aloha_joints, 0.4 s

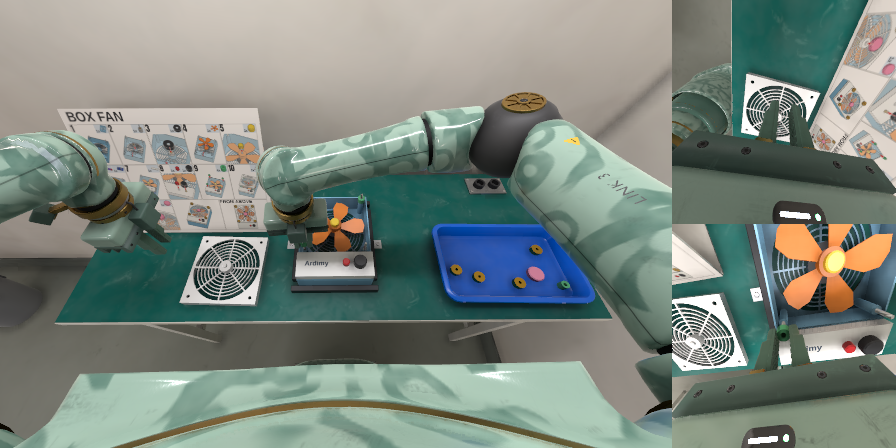R joints 92 0 -104 91 109 -92 116, 400 66 97, 0 0 -100, 7 -100 0, 16. L joints 53 74 -53 126 112 -110 -8, 378 341 141, -1 0 -100, 100 -1 -1, 16. Torso joints 293. Base. Camera 153 -1 564, 53 -1 -85, -2 -100 0
[0.923, 1.292, -0.926, 2.195, 1.955, -1.919, -0.132, 0.14, 1.603, 0.004, -1.809, 1.596, 1.911, -1.597, 2.027, 0.14, 0.293, 0.000, 0.000, 0.000]

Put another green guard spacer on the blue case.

[0.923, 1.293, -0.926, 2.195, 1.955, -1.919, -0.132, 0.14, 1.547, -0.004, -1.833, 1.559, 1.846, -1.563, 2.003, 0.00, 0.293, 0.000, 0.000, 0.000]
